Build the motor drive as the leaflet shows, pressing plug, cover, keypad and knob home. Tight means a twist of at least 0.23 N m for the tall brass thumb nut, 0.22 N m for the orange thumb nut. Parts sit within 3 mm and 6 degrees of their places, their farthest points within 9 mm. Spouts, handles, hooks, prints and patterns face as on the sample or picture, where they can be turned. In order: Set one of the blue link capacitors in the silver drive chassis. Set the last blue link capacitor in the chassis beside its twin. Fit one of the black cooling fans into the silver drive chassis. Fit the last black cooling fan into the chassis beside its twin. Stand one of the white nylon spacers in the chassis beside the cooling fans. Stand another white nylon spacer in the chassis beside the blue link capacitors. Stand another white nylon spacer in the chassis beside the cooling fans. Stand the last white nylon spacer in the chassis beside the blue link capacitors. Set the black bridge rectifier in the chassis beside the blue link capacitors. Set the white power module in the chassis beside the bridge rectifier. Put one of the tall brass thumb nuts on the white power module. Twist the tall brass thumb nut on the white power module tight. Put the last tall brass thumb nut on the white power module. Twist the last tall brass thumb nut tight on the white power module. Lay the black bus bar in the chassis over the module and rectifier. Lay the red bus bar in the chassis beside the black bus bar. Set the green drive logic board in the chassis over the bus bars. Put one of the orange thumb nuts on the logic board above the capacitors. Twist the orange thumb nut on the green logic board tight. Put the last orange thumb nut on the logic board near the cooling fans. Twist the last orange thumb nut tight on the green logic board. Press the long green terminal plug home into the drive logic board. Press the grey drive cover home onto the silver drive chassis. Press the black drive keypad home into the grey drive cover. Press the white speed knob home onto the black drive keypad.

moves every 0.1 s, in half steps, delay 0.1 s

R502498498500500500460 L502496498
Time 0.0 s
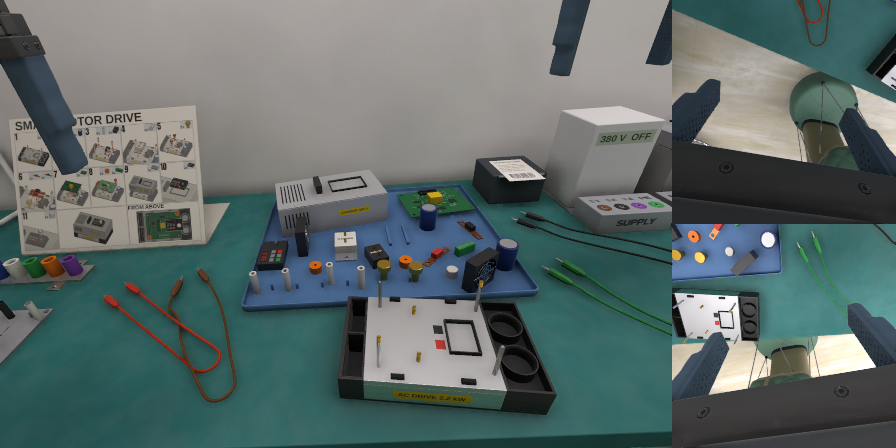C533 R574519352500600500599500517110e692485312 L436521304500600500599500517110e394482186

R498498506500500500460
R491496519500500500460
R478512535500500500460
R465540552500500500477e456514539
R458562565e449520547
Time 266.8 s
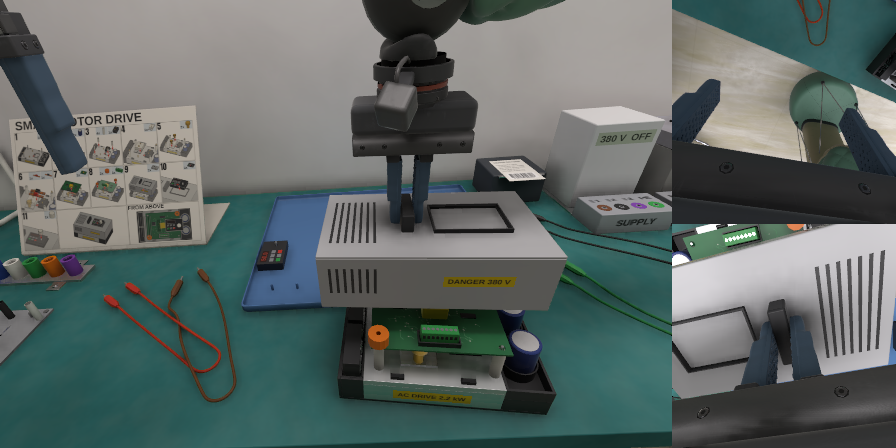C533 R517552329500600500400500510013e642480329 L436521304500600500599500517110e395481186

R516510463500502500500
R509506481500502498500
hold
hold
R502496498
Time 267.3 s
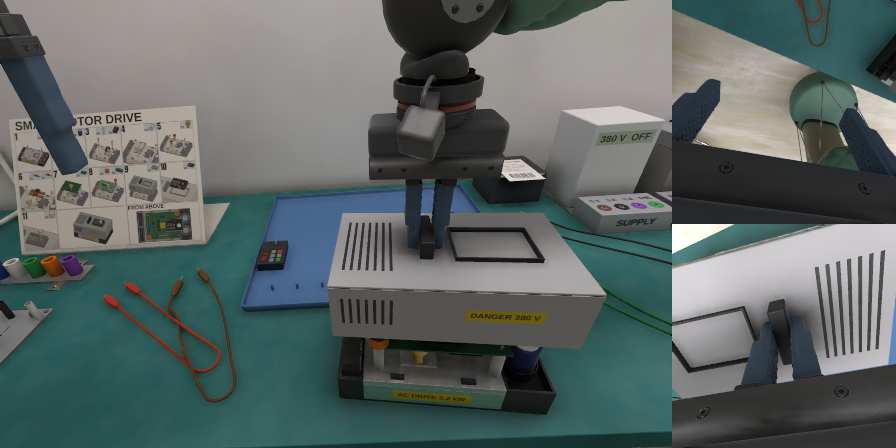C533 R519554323500600500401500512013e644477327 L436521304500600500599500517110e394481186

hold
R502502498
R502510500
R502512500
R502508500
R502508498
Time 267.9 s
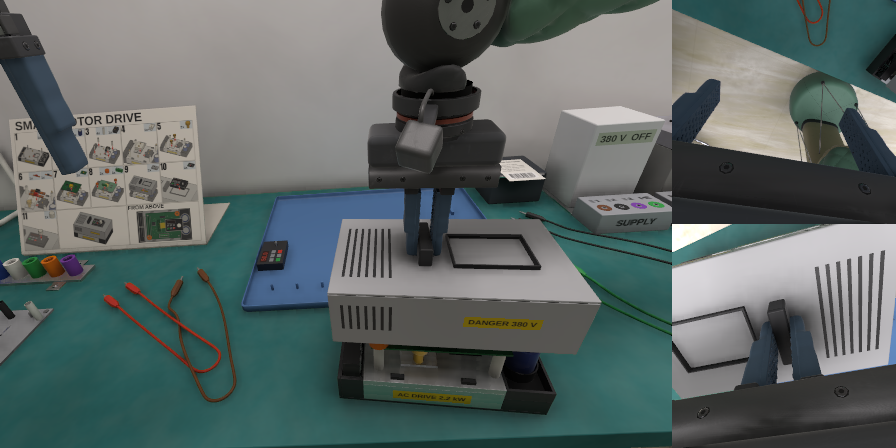C533 R519557323500600500401500512013e644478328 L436521304500600500599500517110e394481186

R504510498
R504520498
R502528498
R502534498
R502532498
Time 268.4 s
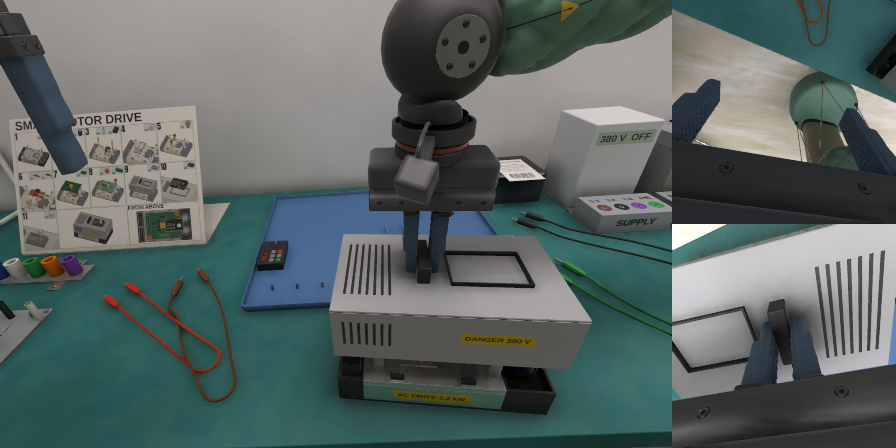C533 R519563323500600500401500512013e643480329 L436521304500600500599500517110e394481186

R504530498
R504530498
R502520500
R502512500
R502506498
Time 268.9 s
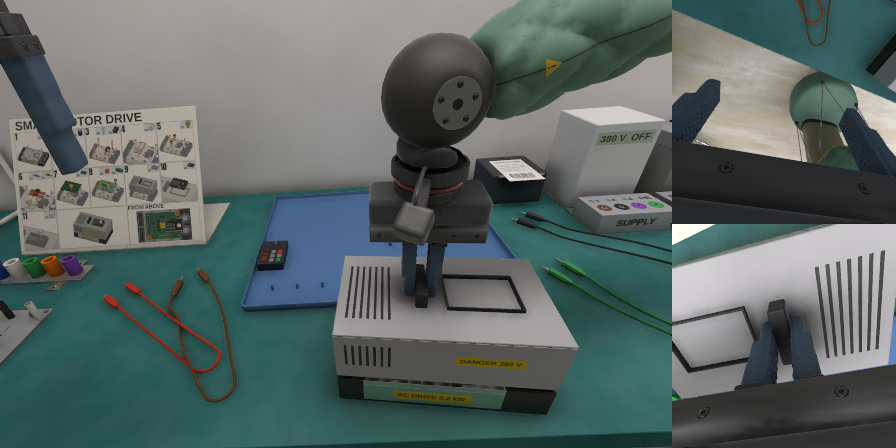C533 R519572323500600500401500512013e641484332 L436521304500600500599500517110e394481186

R504504498
R504500498
hold
R502498498500500500500
hold
R502500498
R502504498
R502510498
R502516498
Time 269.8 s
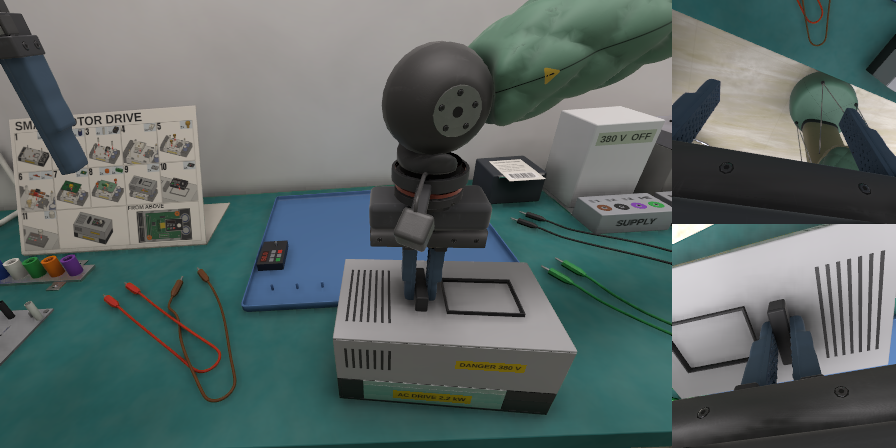C533 R519573323500600500401500512013e641485332 L436521304500600500599500517110e394481186

R502520498
R502526498
R502530498
R502530498
hold
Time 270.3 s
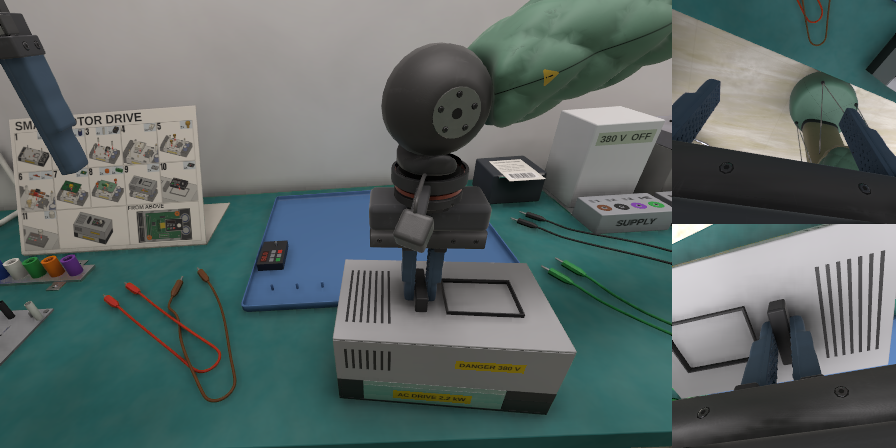C533 R519573323500600500401500512013e641485333 L436521304500600500599500517110e394481186

hold
R502522498
R502514498
R502504498
R502496498
